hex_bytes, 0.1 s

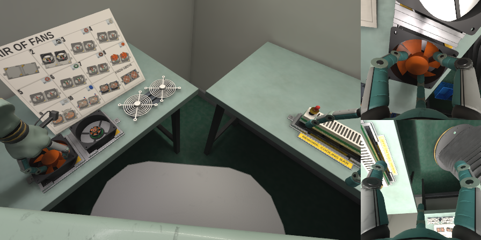R 377 349 171, 0 100 0, -99 0 -15, 142, tips 0 -82 147, 71 41 147, -71 41 147. L -402 504 212, -2 100 2, 100 2 10, 60, tips 0 37 147, 34 -19 147, -33 -19 147. Base. Camera 544, 0 82 58, 100 0 0

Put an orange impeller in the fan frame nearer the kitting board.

8008047FE8008008000008008008008008008008008008007FE7BB77E8007FE7C4892800800800800800800800800800800800800
